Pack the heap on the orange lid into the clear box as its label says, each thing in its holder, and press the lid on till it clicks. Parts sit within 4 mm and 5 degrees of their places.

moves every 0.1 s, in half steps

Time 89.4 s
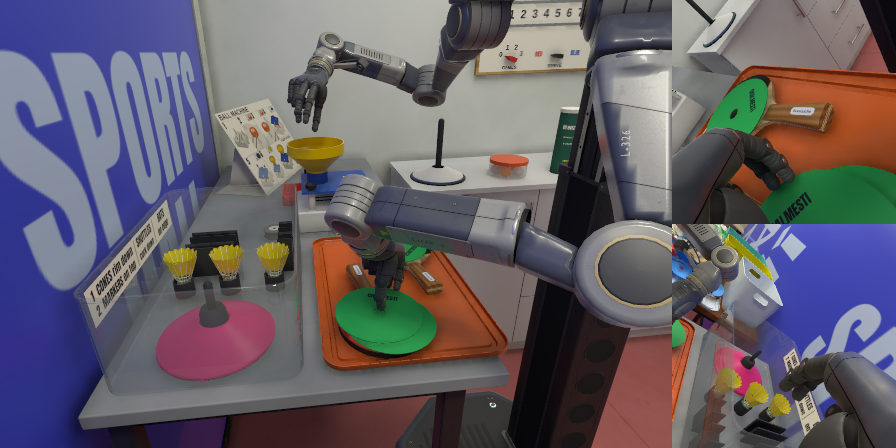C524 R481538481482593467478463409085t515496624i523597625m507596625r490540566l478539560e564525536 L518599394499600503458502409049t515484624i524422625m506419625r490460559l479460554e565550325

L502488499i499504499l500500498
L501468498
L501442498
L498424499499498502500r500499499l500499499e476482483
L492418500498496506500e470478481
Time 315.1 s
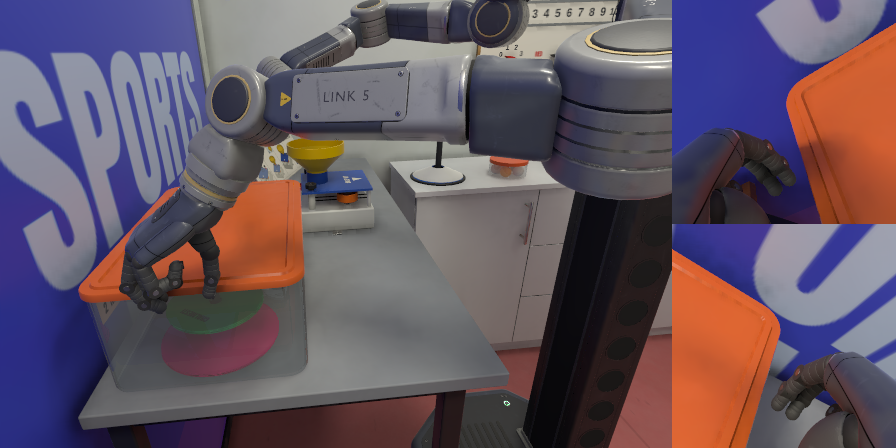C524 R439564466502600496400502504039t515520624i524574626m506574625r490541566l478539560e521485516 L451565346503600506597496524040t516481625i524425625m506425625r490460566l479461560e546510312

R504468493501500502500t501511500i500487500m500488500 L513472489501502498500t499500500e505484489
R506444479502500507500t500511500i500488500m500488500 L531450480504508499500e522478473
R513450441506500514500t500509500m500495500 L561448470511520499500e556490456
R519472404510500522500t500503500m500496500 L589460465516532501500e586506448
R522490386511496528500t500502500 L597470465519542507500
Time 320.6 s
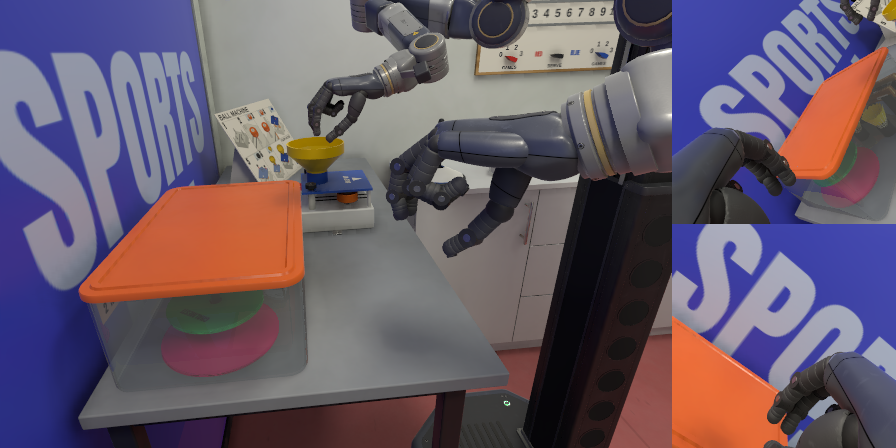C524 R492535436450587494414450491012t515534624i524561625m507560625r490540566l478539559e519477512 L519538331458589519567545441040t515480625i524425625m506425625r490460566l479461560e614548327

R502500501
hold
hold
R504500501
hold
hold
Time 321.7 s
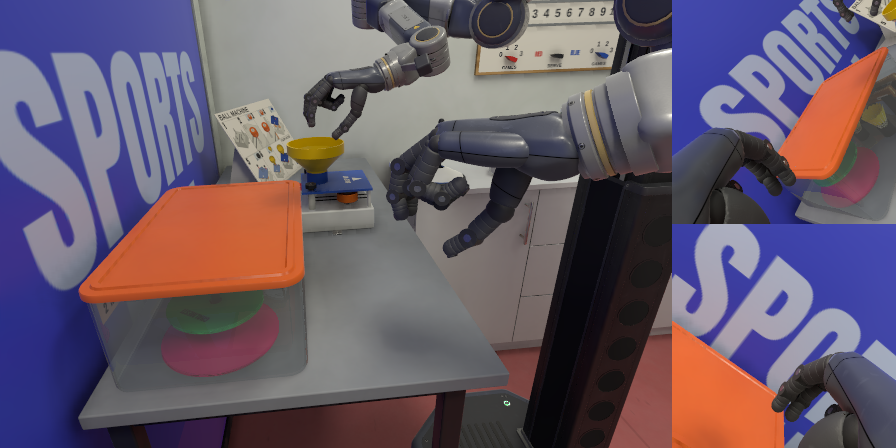C524 R492532436450587494414450491038t515521624i524573625m507573625r490540566l478539559e520475512 L520538331458589519567545441040t515480625i524425625m506425625r490460566l479461560e614548327

R502482501
R502488501
hold
hold
hold
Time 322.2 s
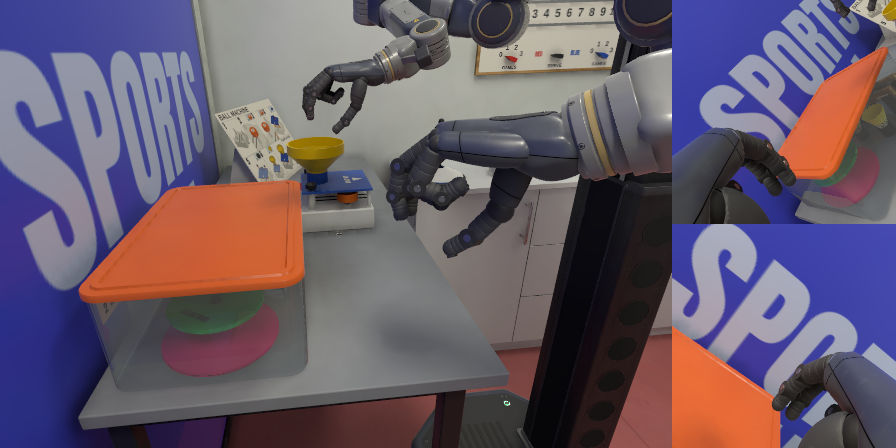C524 R492529436450587494414450491040t515519624i524574625m507574625r490540566l478539559e521474513 L519538331458589519567545441040t515480625i524425625m506425625r490460566l479461560e614548327

hold
hold
hold
hold
hold
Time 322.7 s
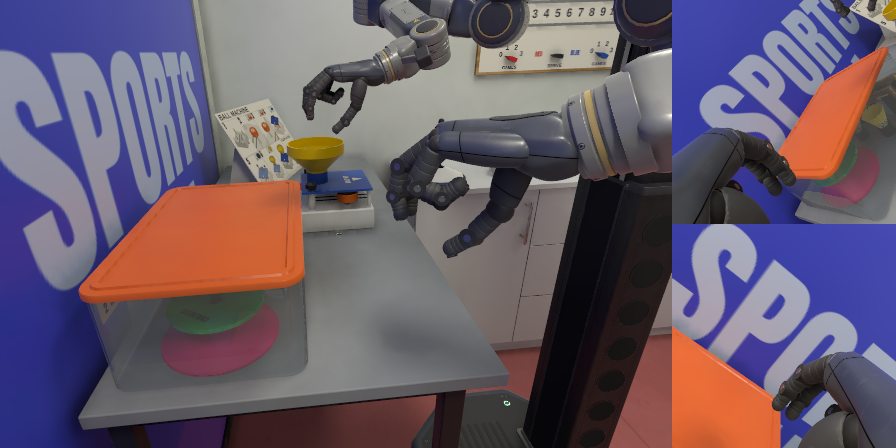C524 R492529436450587494414450491040t515519624i524574625m507574625r490540566l478539559e521474513 L519538331458589519567545441040t515480625i524425625m506425625r490460566l479461560e614548327

done
